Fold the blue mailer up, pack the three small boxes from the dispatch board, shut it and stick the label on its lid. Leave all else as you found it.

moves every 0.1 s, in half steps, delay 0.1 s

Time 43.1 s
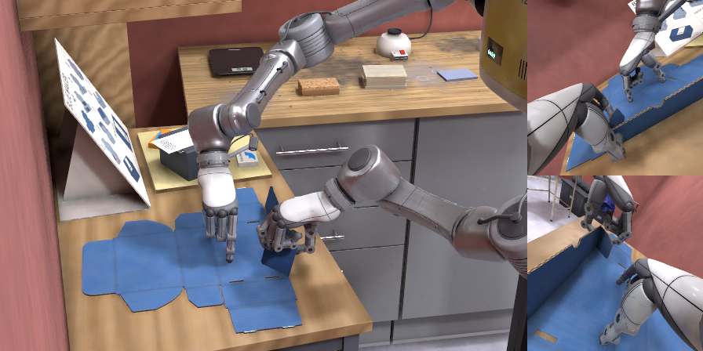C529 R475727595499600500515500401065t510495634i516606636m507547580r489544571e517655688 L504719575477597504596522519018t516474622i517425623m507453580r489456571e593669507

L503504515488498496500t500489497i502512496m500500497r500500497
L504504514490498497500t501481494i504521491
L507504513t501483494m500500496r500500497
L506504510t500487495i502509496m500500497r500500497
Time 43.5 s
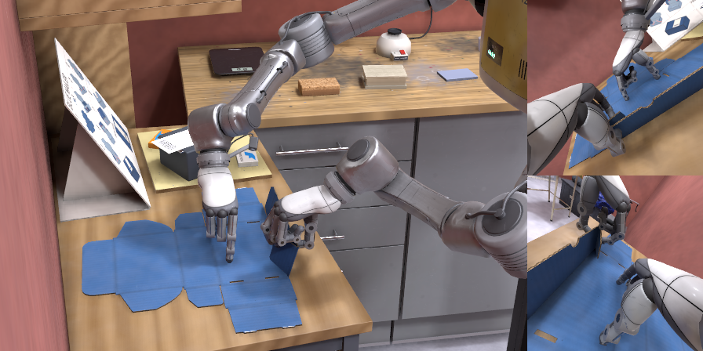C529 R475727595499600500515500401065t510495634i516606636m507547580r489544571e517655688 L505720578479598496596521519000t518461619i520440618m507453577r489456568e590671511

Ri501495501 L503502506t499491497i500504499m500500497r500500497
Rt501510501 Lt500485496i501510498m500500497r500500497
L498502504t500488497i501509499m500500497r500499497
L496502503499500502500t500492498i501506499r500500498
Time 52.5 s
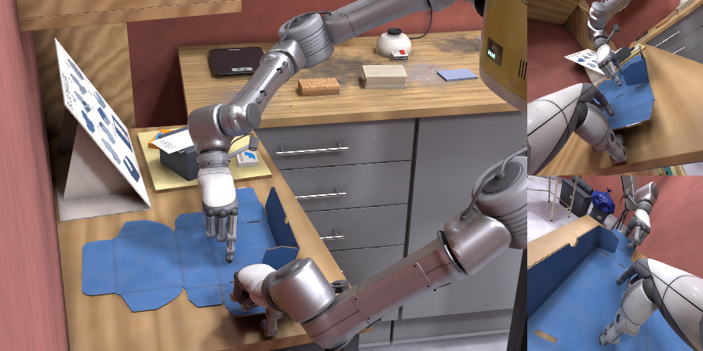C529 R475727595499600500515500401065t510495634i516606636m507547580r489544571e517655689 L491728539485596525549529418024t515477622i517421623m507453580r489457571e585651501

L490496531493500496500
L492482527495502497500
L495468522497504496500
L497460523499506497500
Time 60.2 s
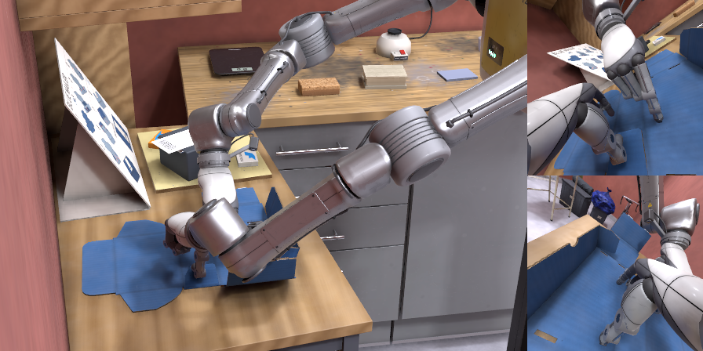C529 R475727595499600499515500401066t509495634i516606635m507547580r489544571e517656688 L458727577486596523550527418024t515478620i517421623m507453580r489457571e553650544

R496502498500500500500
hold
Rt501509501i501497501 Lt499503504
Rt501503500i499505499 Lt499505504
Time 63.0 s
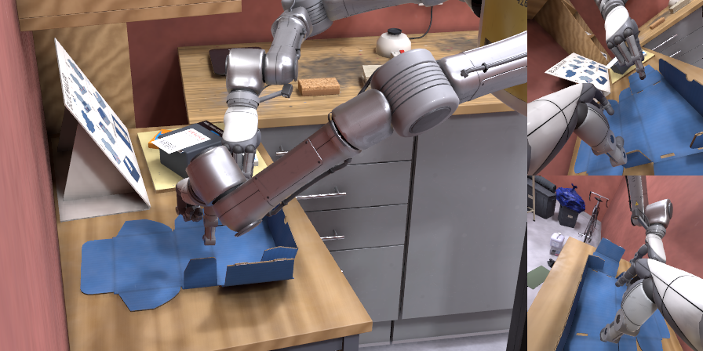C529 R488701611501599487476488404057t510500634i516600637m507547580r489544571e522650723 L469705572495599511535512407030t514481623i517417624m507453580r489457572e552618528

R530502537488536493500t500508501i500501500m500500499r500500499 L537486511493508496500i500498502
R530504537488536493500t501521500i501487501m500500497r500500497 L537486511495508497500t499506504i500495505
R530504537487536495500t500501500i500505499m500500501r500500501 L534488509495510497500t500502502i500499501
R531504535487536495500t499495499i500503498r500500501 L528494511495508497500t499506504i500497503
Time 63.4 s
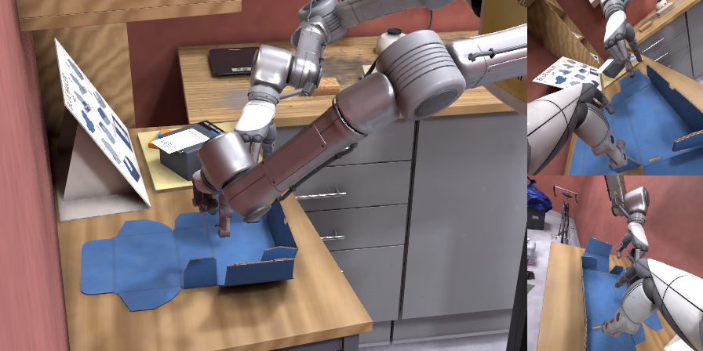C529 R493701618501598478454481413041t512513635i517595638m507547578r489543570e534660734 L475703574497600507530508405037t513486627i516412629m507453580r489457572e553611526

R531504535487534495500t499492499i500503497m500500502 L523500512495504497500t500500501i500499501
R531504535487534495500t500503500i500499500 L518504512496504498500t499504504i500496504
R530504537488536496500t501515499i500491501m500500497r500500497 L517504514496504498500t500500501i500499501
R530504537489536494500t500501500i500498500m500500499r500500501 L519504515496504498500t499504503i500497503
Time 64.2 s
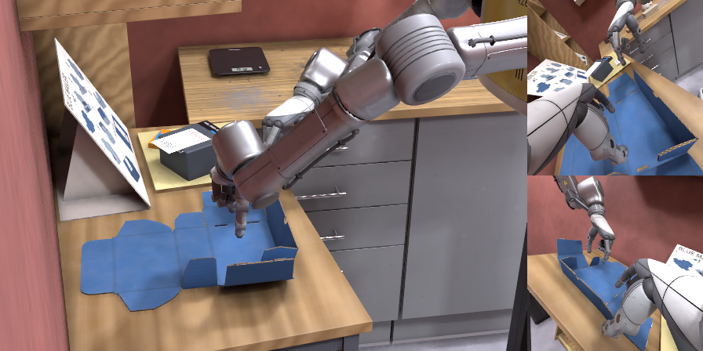C529 R507705632491591460416472453043t512511634i517594636m507547580r489544571e567686742 L483705580500600500525500403046t512492633i516406635m507453580r489457572e552607528

R547532519488530501500t500499499i500499499m500500499r500500501 L513514509496504498500t500502501i500499501
R547534519488530501500t499494500m500500501r500500501 L512536511t499505501i500495501
R543534517487530500500t498492500 L512556511t499506500i500493500
R535540512488526501500m500500501 L509564509t499508500i500492500
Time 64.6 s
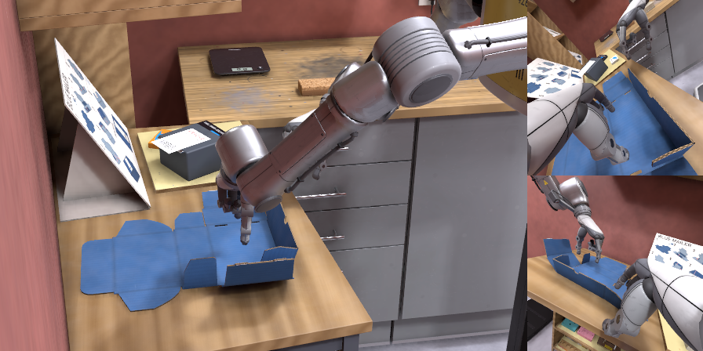C529 R516712636482587453408468476045t512509633i517594635m507547580r489544571e591699738 L485715583501600499523499403056t511499634i516399635m507453580r489457572e551611530

R521546507493518501500t500499500 L504560505e490550519
R506546501 L501550503e492544519
R496540500 L501536503
R496524500 L502526501
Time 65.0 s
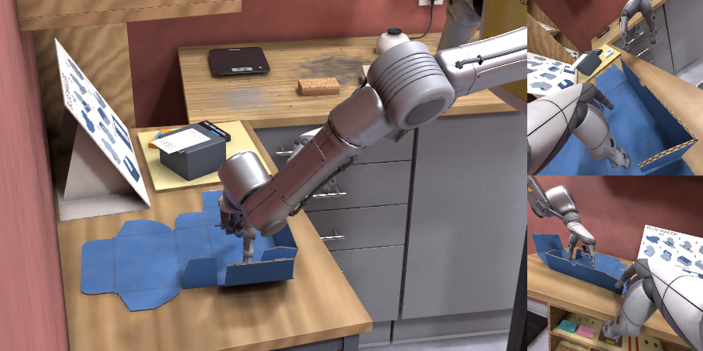C529 R516721636480586453407468481046t512508633i517594635m507547580r489544571e603703733 L485725583501600499523499403063t510503634i516395636m507453580r489457572e550620532

L503518499
L503512499499500502500
L504512500
L504516500
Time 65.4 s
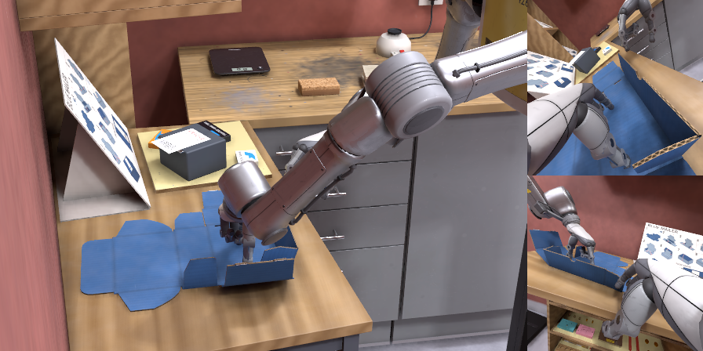C529 R517721636479586453407467481046t512508633i517594635m507547580r489544571e604703733 L485727583500600500523500403063t510503634i516395636m507453580r489457572e550623533

L504524500498500499500
L502530501t500499500i501501500
L503534499t500494501i501506501m500500499r500500499
L503536499t500489502i501511502m500500496r500500497
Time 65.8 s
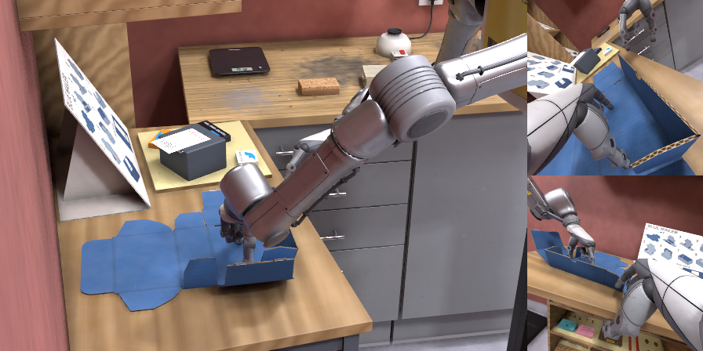C529 R517721636479586453407467481046t512508633i517594635m507547580r489544571e604703733 L485727583499600501523501403064t510504634i516395635m507453580r489457571e550625533

Lt500488502
Lt500490501i500509501m500500496r500500497
Lt500487501i500511501m500500497r500500497
Lt501483502i501515502m500500497r500500497
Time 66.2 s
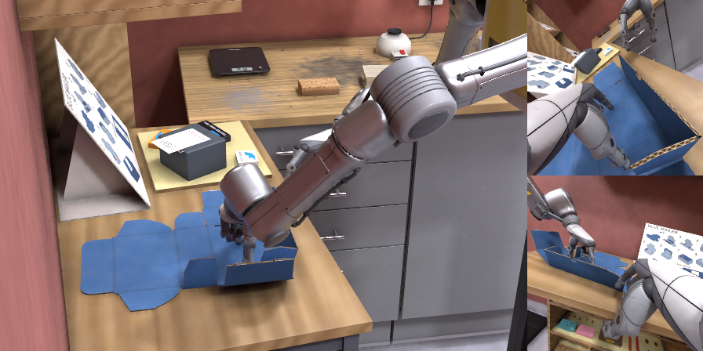C529 R517721636479586453407467481046t512508633i517594635m507547580r489544571e603703733 L485727583499600501523501403064t510505634i516396635m507453575r489457567e550625533

Lt501484502i501513502m500500497r500500497
R495502497 Lt500488502i500509502m500500497r500499497
R492502498 Lt500490501i500508501m500500497r500499497
Lt500489501m500500497
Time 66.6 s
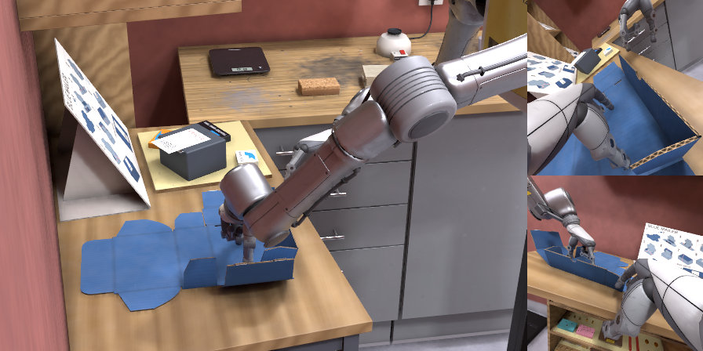C529 R516721636479586453407467481046t512508633i517594635m507547580r489544571e603703732 L485727583499600501523501403064t510505634i516396636m507453571r489456563e550625533

Lt500487501i500511501m500499498r500499498
Lt500488502i500509502m500499498
Lt500491501i500506501m500499499r500499499
R492504498 Lt500494501i500504501m500500501r500499500
R479512498500502500500 Lt500493501m500500503r500500502
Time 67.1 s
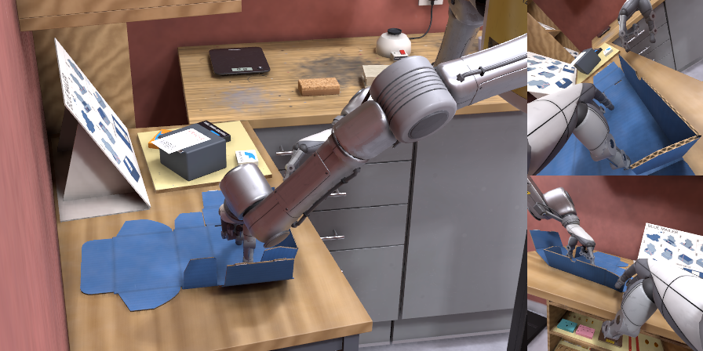C529 R516721636479586453407467481046t512508633i517594635m507547580r489544571e602703732 L485727583499600501523501403064t510505633i516396636m507452569r489454561e550625533

R464516499e479502493 Lt500494501i500503501m500500503
R458510498500502500500e466500495 Lt500495501i500502500m500500503r500501503
R456502497 Lm500501503r500501503
R454496496 Lm500501503r500501503
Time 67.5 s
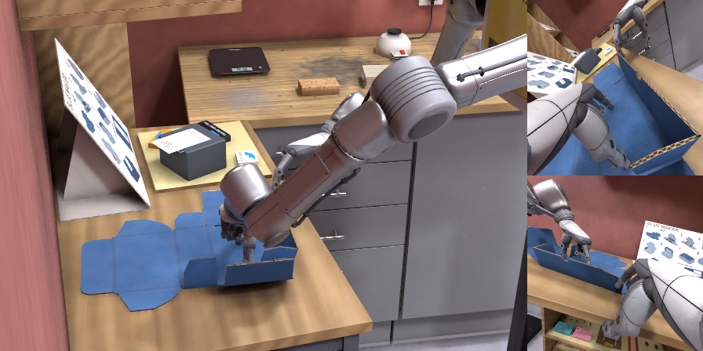C529 R507723635478586453407467483046t512508633i517594635m507547580r489544571e596704731 L485727583499600501523501403064t510505633i516396635m507453573r489456565e550625533

R455494491t501502498i500498498 Lt500496501
R456494481499500502500t500505500i500495500m500500499 Li500501501m500500502r500500502
R461494475501500503500t500512499i500489499m500500497r500500498 Lm500500502
R470494475506502501500t501522497i501480497m500500496r500500497 Lm500500502r500500502
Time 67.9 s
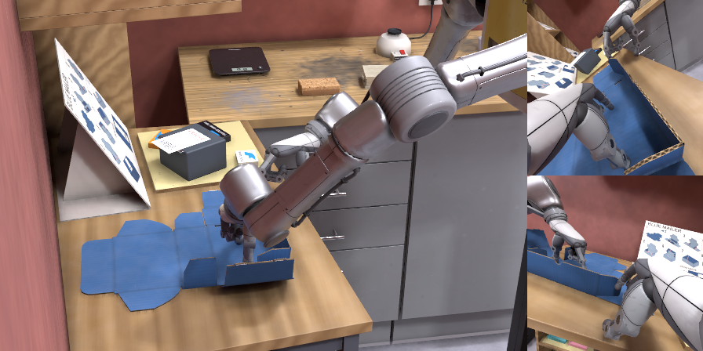C529 R499721631477586454408466482032t513517632i516583634m507547578r489544570e588704727 L485727583499600501523501403064t510505634i516396636m507453576r489456568e550625533

R477496476509504500500t501520496i502482496r500500497 Lt500494501i500503501
R481498476509504500500t501521494i503481495m500500497r500500497 Lt500490501i500507501m500500499r500500499
R484498475510504499500t499509497i501493498m500500497r500500497 Lt500486501i500511501m500500497r500500497
R487498474510502499500t498485499i498513495m500499504r500500504 Lt501484501i501513501m500500497
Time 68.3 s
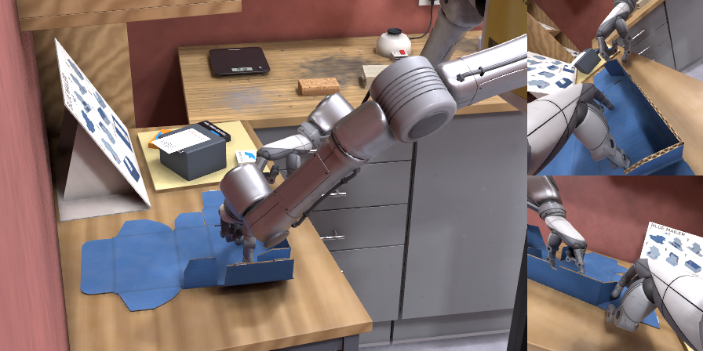C529 R495721627476589460407468483001t517538627i519563628m507547574r489544566e582705720 L485727583499600501523501403064t510505633i516396636m507453575r489456566e550625533

R488498475511502497500t498487495i497519494m500499504 Lt500486502i500511502m500500497r500500497
R490496476513504498500t499489496i498519492e467498473 Lt500489502i500508502m500500497r500499497
R495496477513504498500t500497496i499511494m500501502 Lt500492501i500506501m500500497r500499497
R496496478512502495500t500498499 Lt500492501m500499498r500499498
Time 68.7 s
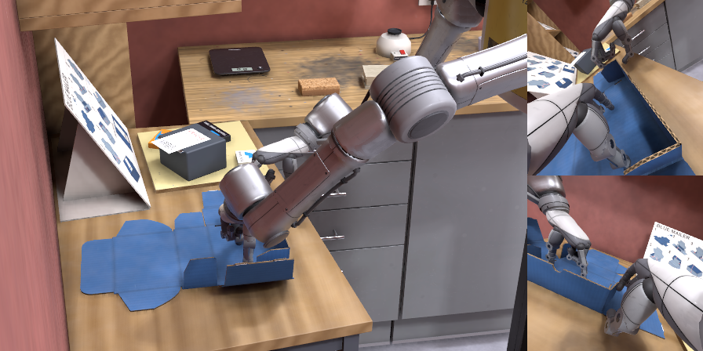C529 R494720622477592469406471483026t515523623i517584619m507547580r489544571e576705714 L485727583500600501523501403064t510504633i516396636m507453571r489455563e550625533

R495494479512502495500t499494501i500500502 Lt500488501i500510501
R500496479514504496500t500498499i500493504 Lt500490501i500508501m500499498r500499499
R502496479514504496500t500502499 Lt500492501i500505501m500500499
R502498479515502494500 Lt500494502i500504501m500500501r500500501
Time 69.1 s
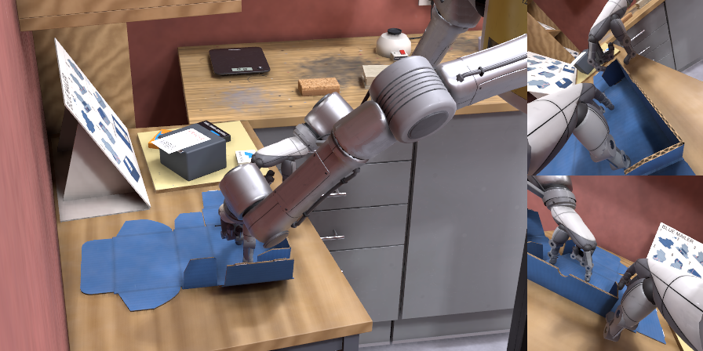C529 R494719619479595477405475483026t515521622i517580623m507547580r489544571e571705707 L485727583500600501523501403064t510505633i516396636m507452569r489454562e550625533

R504498480516502495500t501504500i501496501 Lt500495501i500503500m500500503r500501502
R506500481515502497500t501504500i501496501 Lt500496501i500502500m500501504r500501503
R509502480513502498500t501506500i501496500 Lt500493501i500504501r500501503
R508502481513502500500i500501500 Lt500494501i500503501
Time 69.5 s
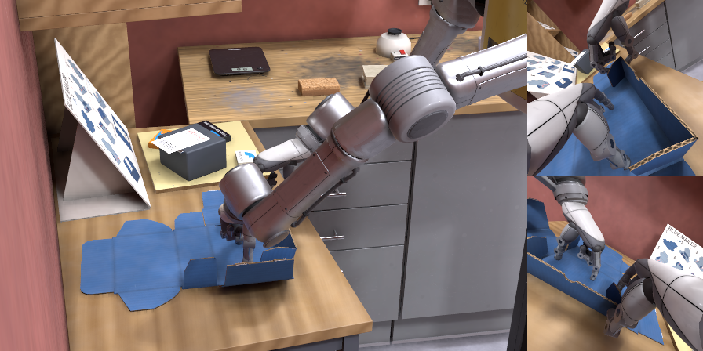C529 R496719615481597487404479482018t516526622i518575624m507547580r489544571e568705699 L484727583500600501523501403064t510505634i516396635m507453573r489455565e550625533

R509502484512502502500t501504500 Lt500495501i500502501m500500501
R509504487511504501500t501505500 Lt500496501m500500502r500500501
R511506488509502500500 Lr500500502
R509506491t501505500 Lt500495501i500503501
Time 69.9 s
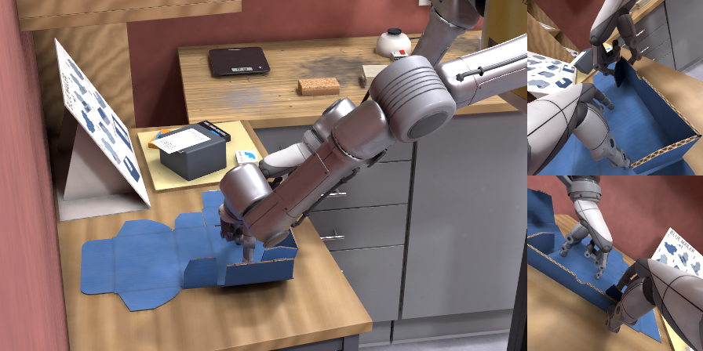C529 R499720612479598496404479482014t517532622i517578624m507547580r489544571e567705694 L485727583500600501523501403063t510504634i516396636m507453575r489456567e550625533

R507506495t501505500 Lt500491501i500507501m500500499r500500499
R504504497t500501499i500498499 Lt500488501i500511501m500500497r500500497
Rt500507497i501490497m500500498r500500498 Lt500485501i500514501m500500497
Rt501509497i502488497m500500496r500500497 Lt500486502i500512502m500500497r500499497
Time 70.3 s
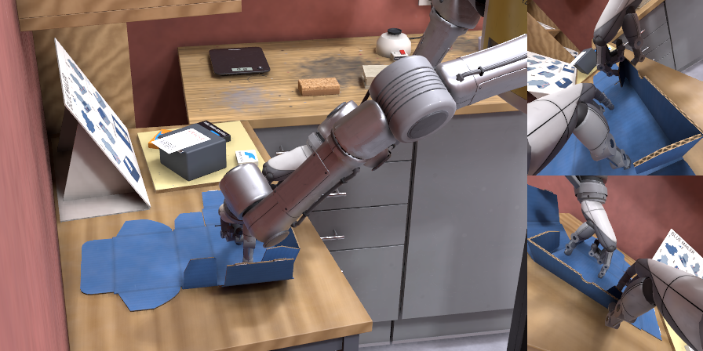C529 R500720611479598496404479482009t517536621i517575623m507547580r489544571e568705694 L485727583500600501523501403064t510504633i516396635m507453573r489455565e550625533

R496500500498500504500t500508497r500500497 Lt500489501i500509501m500500497r500499497
R491498500496500516500t500508498i501495499m500500497r500500497e501500514 Lt500492501i500506501m500499497
R488496498495500527500t500503500i500498500e506500522 Lt500493501i500505501m500499499
R486496497494500533500t500499500i500501500m500500501r500500501e512502520 Lt500495501i500503501m500500502r500500501
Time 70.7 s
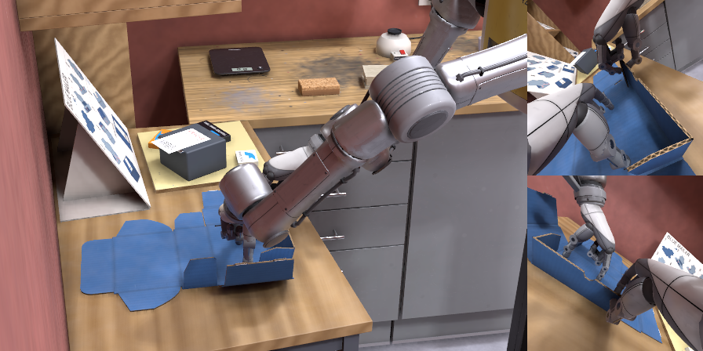C529 R498719611469595494407468483000t518542620i519567621m507547575r489544567e568706696 L485727583500600501523501403064t510504633i516395635m507452569r489454562e550625533

R488496498494500533500t500499500m500500502r500500502e515504519 Lm500500503r500501503
R488496498494500533500t500499500i500501500e513504518 Lt500496501i500502501m500500504r500501504
R488494498494500533500t500501500e509502516 Li500501500m500500504r500501504
R488492501494500531500i500501500e508500515 Li500502500
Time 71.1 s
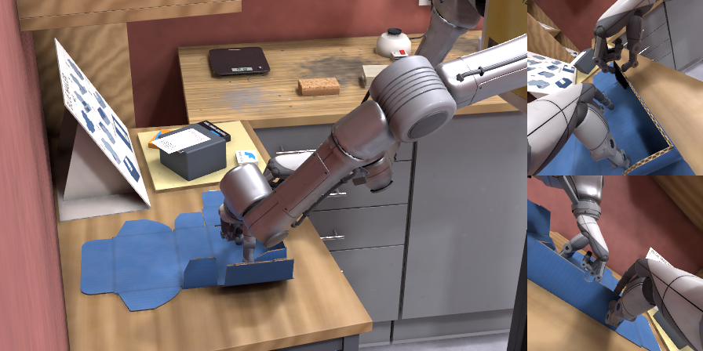C529 R495717610444582490419443485005t517536622i519569622m507547577r489544569e571706700 L485727583499600501523501403064t510504634i516395636m507453575r489456567e550625533

R492486502496500525500t500501499i499503500e504500514 Lt500493501i500505501
R495470504497500514500t500499498i499506500e497498510 Lt500494501m500500499r500500499
R498460512498496504500t501503498i500502500 Lt500495501i501504501
R491472529503486495500t500498499i500503500
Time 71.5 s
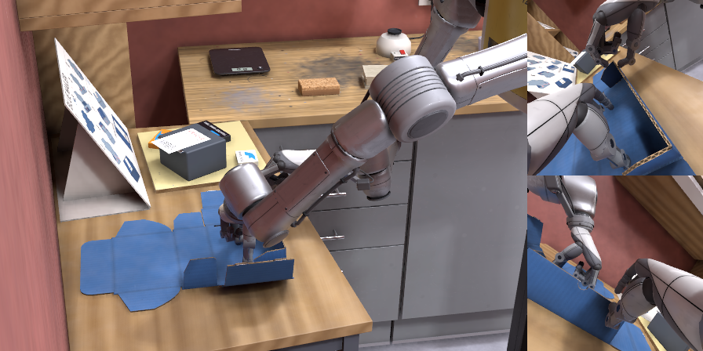C529 R495711611437577488425436485008t517535620i518573622m507547577r489544569e571706703 L484727583500600500523501403064t510504634i516395636m507453575r489456566e550625533

R485486544507476490500t499493501i499503501m500500502r500500501 Lt500493501i501506501m500500499r500500499
R480490553508468489500t498491501i499504501r500500502 Lt500493501m500500498r500499498
R478490557509466487500t499493501i499503501m500500502e456440606 Lt500494501i500505501
R477490558511464488500t499496501e451426608 Lt500494501
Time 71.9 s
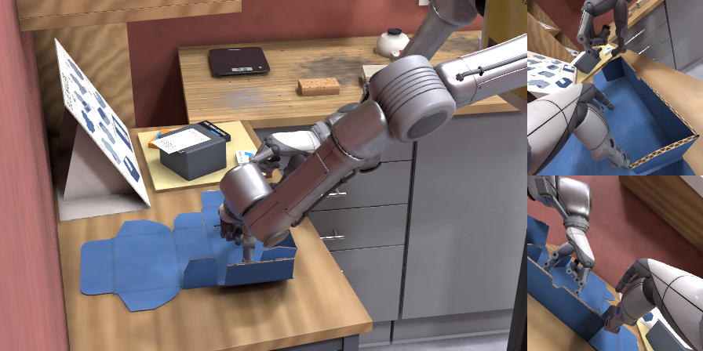C529 R492708621447582481425443465018t516528621i517577623m507547579r489544571e564697722 L484727583499600500523501403064t510504634i516395635m507453573r489455564e550625533

R478490557511464488500t500497501m500500501r500500501e453416604 L505536498i500504501r500500501
R478494554509464487500i500500501e455406596 Lt500495501m500500501
R475500550510466485500t500498500e457400584 Li501504501
R470508547510466485500e456396569 Lt500494501i501505501
